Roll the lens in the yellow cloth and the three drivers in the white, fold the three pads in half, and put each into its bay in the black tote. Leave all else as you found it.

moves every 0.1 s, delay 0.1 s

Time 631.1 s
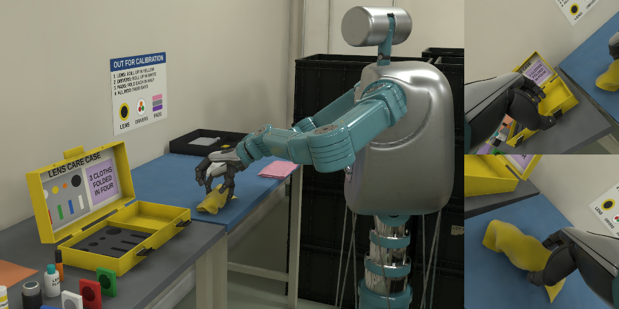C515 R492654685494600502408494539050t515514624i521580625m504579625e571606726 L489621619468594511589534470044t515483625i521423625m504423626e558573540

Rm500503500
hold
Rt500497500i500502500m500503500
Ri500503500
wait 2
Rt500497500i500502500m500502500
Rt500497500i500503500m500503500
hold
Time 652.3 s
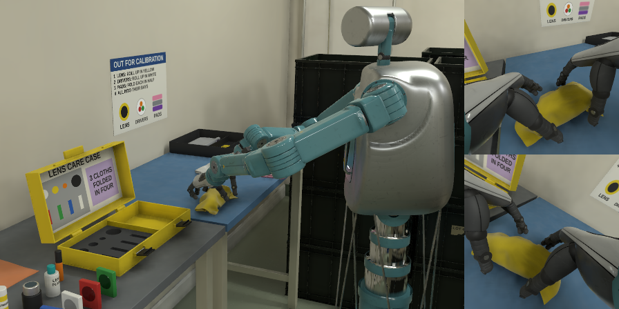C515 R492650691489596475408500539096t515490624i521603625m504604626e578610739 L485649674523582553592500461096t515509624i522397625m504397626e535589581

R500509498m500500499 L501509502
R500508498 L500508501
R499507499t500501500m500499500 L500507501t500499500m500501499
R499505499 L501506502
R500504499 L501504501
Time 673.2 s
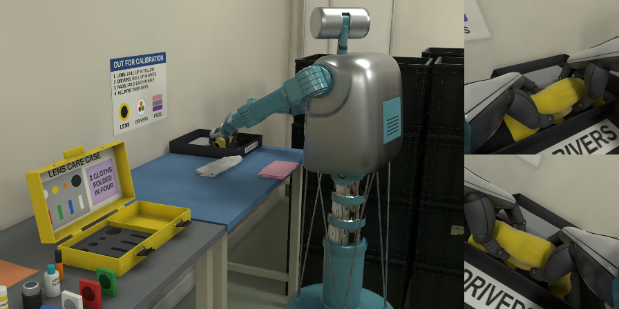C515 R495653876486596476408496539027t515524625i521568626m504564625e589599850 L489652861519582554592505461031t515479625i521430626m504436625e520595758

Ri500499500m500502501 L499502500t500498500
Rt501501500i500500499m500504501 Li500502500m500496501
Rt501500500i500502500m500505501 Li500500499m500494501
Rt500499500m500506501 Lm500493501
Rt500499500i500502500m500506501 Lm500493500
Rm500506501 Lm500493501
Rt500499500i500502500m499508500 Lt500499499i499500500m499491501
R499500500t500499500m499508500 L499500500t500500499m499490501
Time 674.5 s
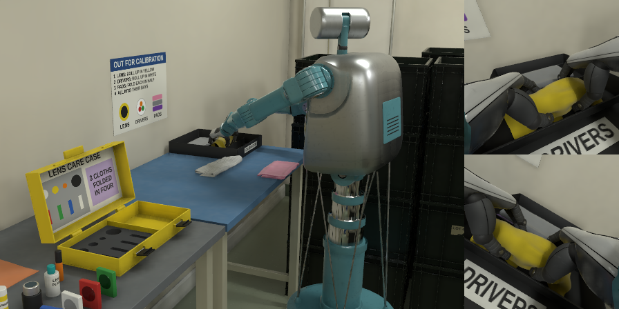C515 R496653876486596476408496539032t515524624i521572625m504570624e590600850 L489652861519582554592504461033t515476624i521426626m504430624e520595758

R500499500t500491500m500513502 L498500500t500507500m500487501
R500500500t500491500i500503500m500514501 L499499500t499510501i500499500m500486501
R500499500t500489500m500514501 L499498500t499510500i500499499m499485500
R499498500t499486500i500503500m500516500 L499498499t499513500i500498499m499483500
R499498501t499485500i500502500m500516500 L499498499t499513500
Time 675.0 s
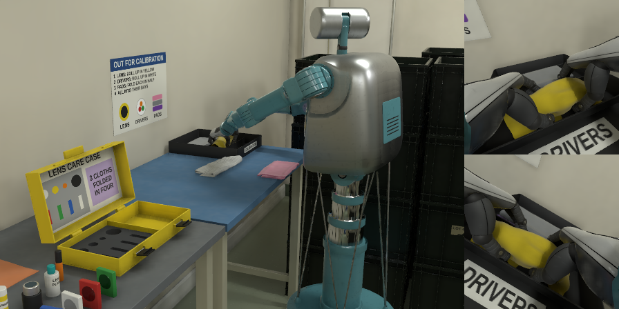C515 R496653876486596476408496539038t516522624i521576625m504574625e590600850 L490652861519582554592504461039t516478624i521423626m504426625e520595757

R499497501t499483500i500503500m500518500 L498498499t499516500i499499500m500482501
R500497501t499482500i500502500m500519501 L498498500t499516500i499499500
R500498500t499481500i500503500m500520501 L499498500t499519500i499497500m500481501
R501502500t500483500m499514500 L499501500t499517500i500498500m499485500
R501501500t500481499i500504500m499516500 L500500500t499519499i500496500m499485499
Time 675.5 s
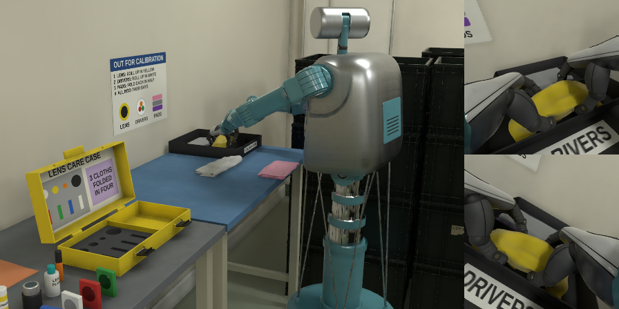C515 R495650876485596476408496539052t515515624i521580626m504583625e590600850 L489649861519582554592505461051t516484624i521420625m505416625e519594756

R502501500t500481499 L501500499t499519499
R502500500t500477498i500505500m499517500 L501499499t499522498i500496500m498483499
R502500500m499517500 L501500499t499521498
R502499500t500475497i500505500m499519499 L501499500t498523497i500495500m499483499
R502498500t500474497m500520499 L501498499t497523497
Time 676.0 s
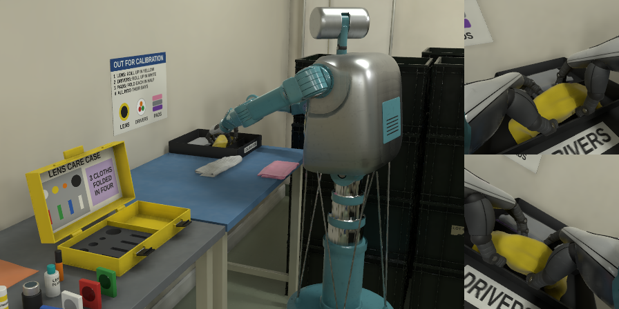C515 R495649876486596476408496539059t515512624i521585626m504586625e590600851 L489648861519582554592504461061t517490624i521415625m504413624e518594756

R502497500t500470495i500505500m500523498 L501497499t497526496i500495500m500479499
R502500500t500485498m500505500 L497495500t499499501m500483499
R499496501t500507502i500504500m500492501 L498497500t501490503i500496500m500488499
R500494500t500514504m500488502 L501495501t501487503m500508501
R501492500t500513503i500497500m500498501 L501493500t501492502i500501501m501505502
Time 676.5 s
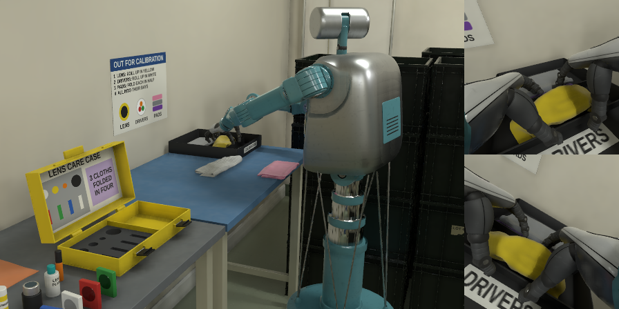C515 R495647876486596476408497539095t515487622i521592626m504603624e591600851 L489646861519582554592504461092t514507623i521409625m503392623e517593755

R501492500t500505501i500501500m500498501 L500492498t500497500i500499500m501505501
R501491501t500503500i500499500m500499500 L499490496t501500500i500498500m500506501
R502488501t500506501i500498501m500496500 L500488493t500501500m500505500
R504486501t500499500i500501500m500501500 L500486491m500505500e488495488
R504486501i500504500m500499500 L499486490m500503500e488494487
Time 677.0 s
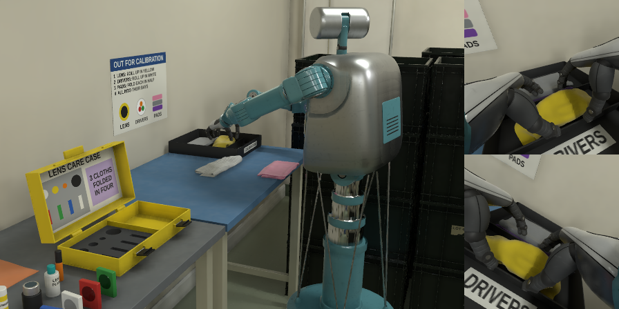C515 R496642876486596476408496539078t515500625i521591626m504596626e592600852 L489641859519582554592504461082t515501624i521406625m504402625e514592752

R504487501 L499486491i500499500e489495488
R504487501 L500488491e491496489
R504489501 L500489491
R503491501 L500491493
R502495500 L500495496
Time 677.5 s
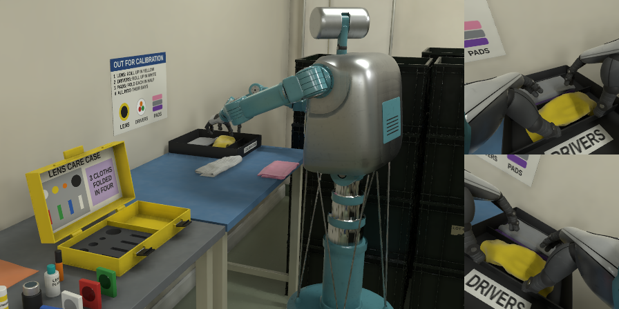C515 R498635877486596476408496539082t515498625i521595626m504595626e594600854 L489634854519582554592504461081t515501625i521405625m504405625e508590745

L499498498
R500500500
hold
hold
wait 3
L500501501
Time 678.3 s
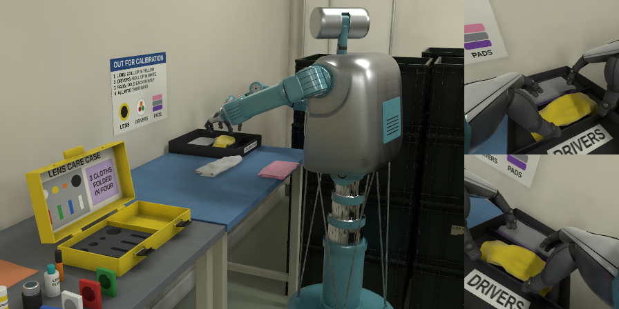C515 R499634877486596476408496539082t515498625i521595626m504595626e595600855 L489633853519582554592504461081t515501625i521405625m504405625e508590744

hold
hold
hold
B496502501
B485508502
B473515504
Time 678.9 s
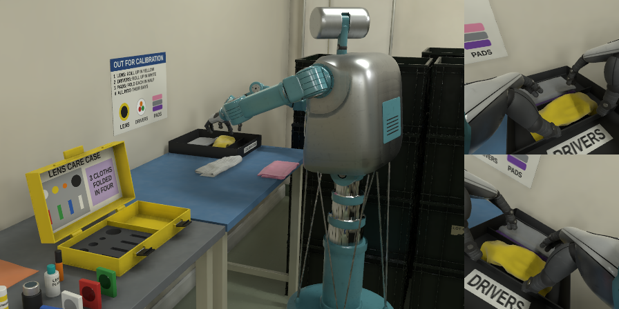C515 R499634876486596476408497539082t515498625i521595626m504595626e595600854 L489633853519582554592504461081t515501625i521405625m504405625e508590744

B466519506
B468518506
B479511503
hold
L499502503
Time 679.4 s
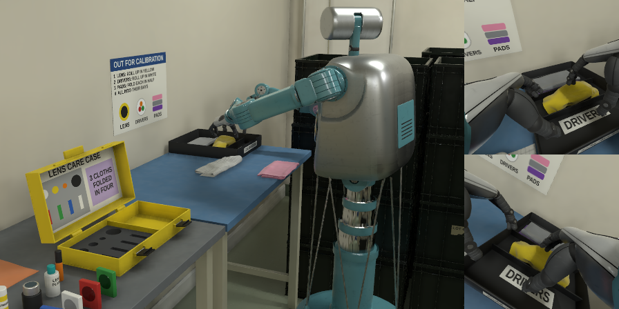C515 R505633858486596476407496537082t515498625i521595626m504595626e600600838 L495633834518582555593504463081t515501625i521405625m504405625e516590726

hold
hold
hold
hold
hold
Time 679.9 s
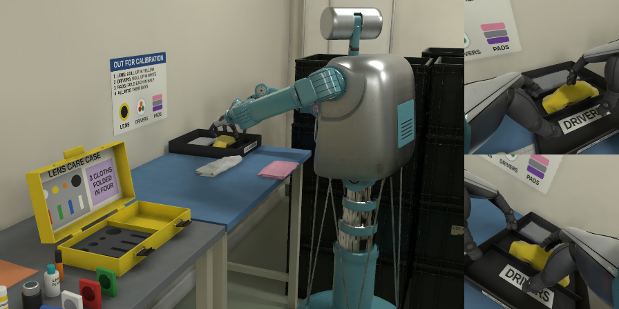C515 R504634859487596476407496537082t515498625i521595626m504595626e600600839 L495633835518582554593504463081t515501625i521405625m504405625e516590727

hold
hold
hold
R499499495t500499500i500502500 L499499495t500501500i500499500m500499500
R498498489500501500500t500498500m500502500 L498498489500501500500t500502500i500498500m500498500
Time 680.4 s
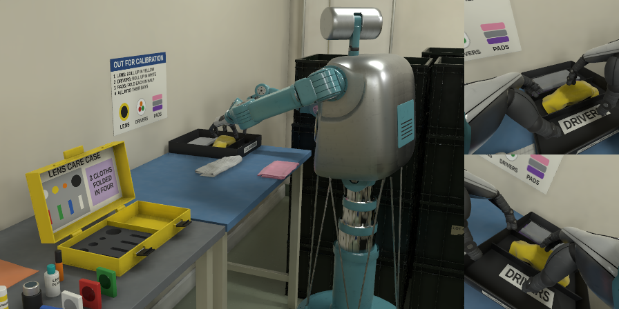C515 R504634859487596476407496537082t515498625i521595626m504595626e600600839 L495633835518582554593504463081t515501625i521405625m504405625e516590727

R498497484500502500500 L497498483501502499500t500502500
R497497481499502500500t500498500i500502500m500503500 L496498481501502499500t500503500i500498500m500498500
R496497479499502500500 L496498479500502499500t500502500
R496497477500502499500t500498500i500502500m500502500 L496498478500503499500t500502500i500498500m500497500
R496497476500503499500e499504495 L495498476501503499500m500498500
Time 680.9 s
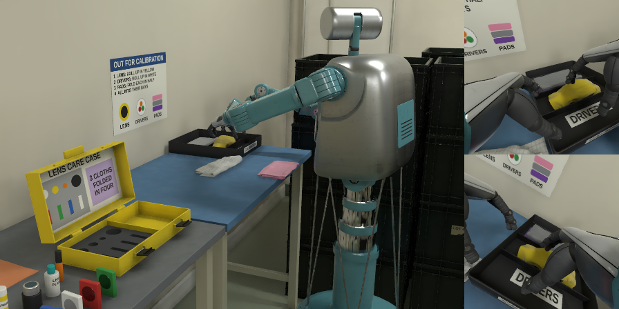C515 R503632851486596475408497540088t515496625i521598626m504598626e600603836 L493632826520581555592504460088t515505625i521402625m504402625e512590717

R496497475499503500500t500498500i500502500m500502500e500502498 L495498475501502499500t500502500i500498500m500497500
R496498475499502500500e499502496 L495498476500502498500
R496498475499502500500t500498500i500502500m500503500 L495499476500503498500t500502500i500498500m500498500
R495499476 L495500477
R495499477499501500500t500498500i500501500 L495500478500502499500t500501500i500499500m500498500e496494478
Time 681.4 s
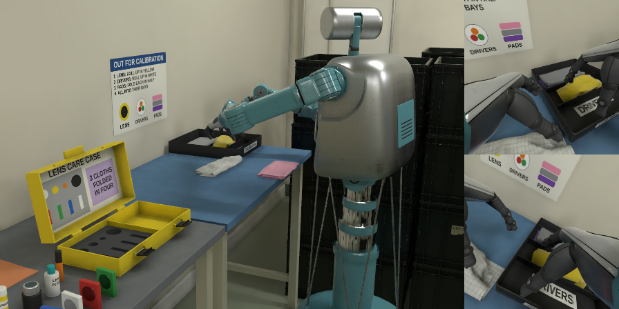C515 R501631837485596475410498544094t515493624i521602626m504601626e600605833 L491631813525580554590502456094t515508624i521399625m504399625e508589703

R496500478499502500500 L495500479t500501500e496493479
R496501478i500502499m501502499 L494501479500501499500t500502500i500499500m500498500
R495503477499501499500m501502500 L495503479501502499500
R495505476499501499500t500499500i500502500m500502500 L494504479i500499500
R495506475499501500500 L494505478500501500500t500501500i500499500m500499500
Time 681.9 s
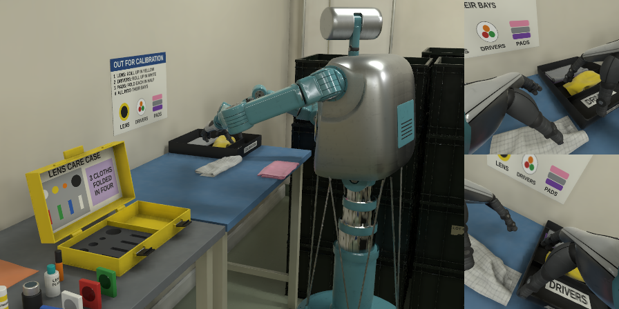C515 R498631825485595474412499547096t515491624i521602625m504603625e597607827 L488631802527579554588501453096t515510624i521397625m504397625e507587692

R495506475t500498500i500501500m500501500 L494506478500501499500i500499500m500498500
R495507476499501500500e497500492 L494507479500502499500
R495507477499502500500t500498499i500502499m500501500e497497497 L494507480t500502500i500499500
R495507479e496497500 L495507481
R496507480499501500500t500499500e496497500 L496507482500501499500i500498499m500499500
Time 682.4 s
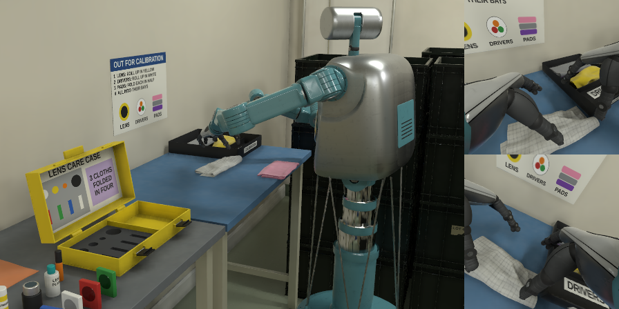C515 R495635812484595473413500549096t515489623i522604625m504605625e595607822 L485634790529579554587501451096t515511623i521397625m504395625e507585682

R496507482i500504499m500501500e496495501 L496507484
R496505484e496494501 L496505487500501500500
R498505488e497496501 L497505490
R498504492499500500500e498497501 L498503492
R499502496 L499502496
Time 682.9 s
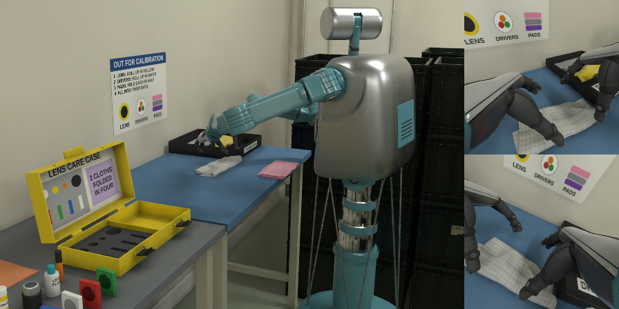C515 R493638802484595472413500550096t515488623i521604625m504606625e593605822 L483638782531579553587500450096t515512623i521395624m504394626e508584676

L500501499
hold
hold
R500503500500501501500 L501503501
R501507500499501502500 L502506502499500501500
R502509500499500502500 L502509503499501503500
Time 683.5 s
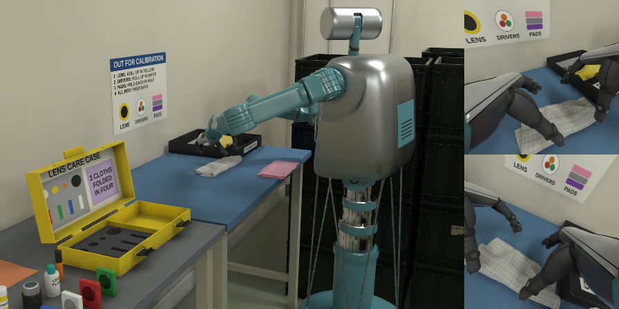C515 R493639801483594472414500550096t515488623i521605625m504606625e593605822 L483639781531579553587500450096t515512623i521395624m504394626e509584675

R502510500499500502500 L503510503499501503500
R502511499499500503500 L503511503499500503500
R502512499498501503500 L503511503499500503500
R503512499498501502500 L503512503499500503500
R502512499499500502500 L503512503499500503500
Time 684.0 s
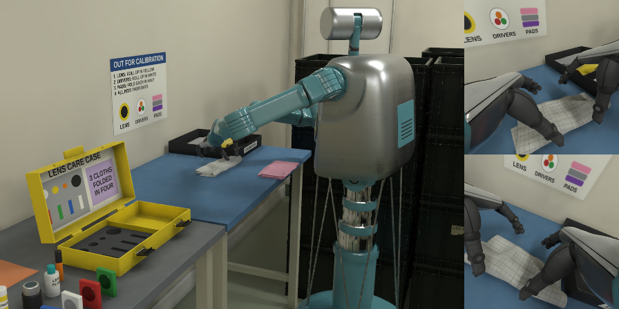C515 R494645801479593469414497551096t515488623i521605625m504606625e596609821 L484644783527582551586504449096t515512623i521395624m504394626e510588677

R502512499499500503500 L503512503498501502500
R502512500 L503511503499501502500
R501509500499500501500 L503510503
R500508499499500501500 L502509503499500501500
R500508499 L501507503
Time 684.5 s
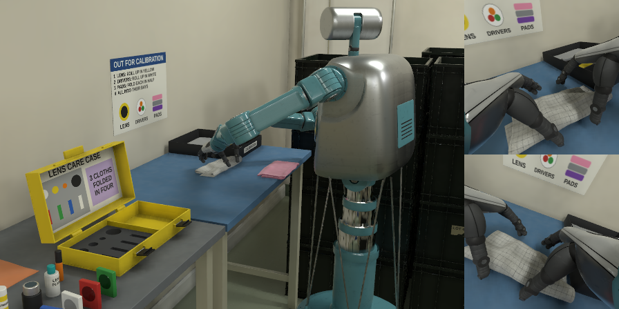C515 R495651800476591468414495551096t515488623i521605625m504606625e599612820 L486651784524583550585506448096t515512623i521395624m504394626e511593679

R500507499 L501507502e500501504
R500506499 L500506502
R499505498 L500505502
R499505498 L501505502
R499505498 L501505501
